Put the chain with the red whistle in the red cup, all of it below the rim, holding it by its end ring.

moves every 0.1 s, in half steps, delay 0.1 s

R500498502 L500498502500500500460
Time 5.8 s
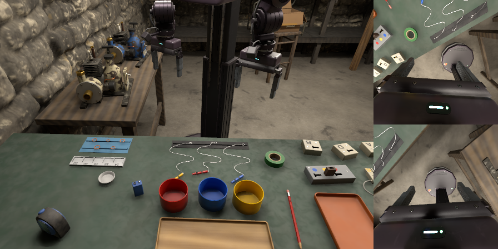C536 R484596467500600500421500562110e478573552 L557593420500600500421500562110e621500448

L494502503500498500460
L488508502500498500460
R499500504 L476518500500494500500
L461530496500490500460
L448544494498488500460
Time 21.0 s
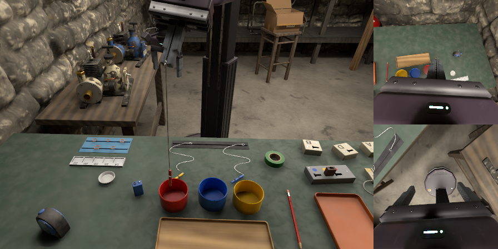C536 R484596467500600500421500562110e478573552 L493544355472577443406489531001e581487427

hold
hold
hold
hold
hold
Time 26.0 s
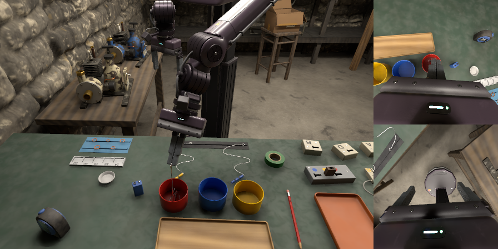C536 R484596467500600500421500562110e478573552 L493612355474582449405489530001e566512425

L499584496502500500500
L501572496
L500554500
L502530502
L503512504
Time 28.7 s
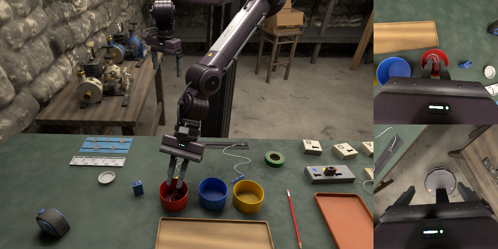C536 R484596467500600500421500562110e478573552 L494624355475583450405489530018e562519427

L512410526
L510416525
L507432521
L504456516e514476498
L501480508
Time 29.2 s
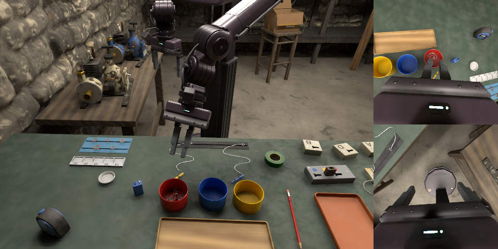C536 R484596467500600500421500562110e478573552 L496604361475583450405489530018e574508425

hold
hold
hold
hold
hold
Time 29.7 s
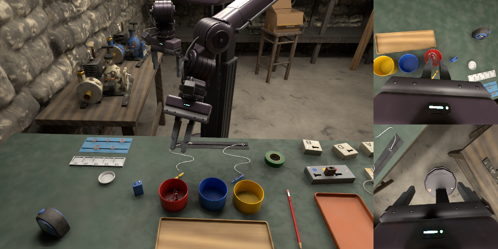C536 R484596467500600500421500562110e478573552 L496603361475583450405489530018e574508425

hold
L500496502
hold
hold
hold
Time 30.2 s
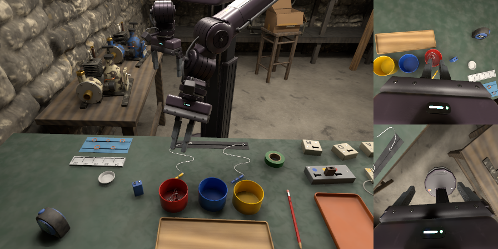C536 R484596467500600500421500562110e478573552 L497603361475583450405489530018e574508425

L501498504
done
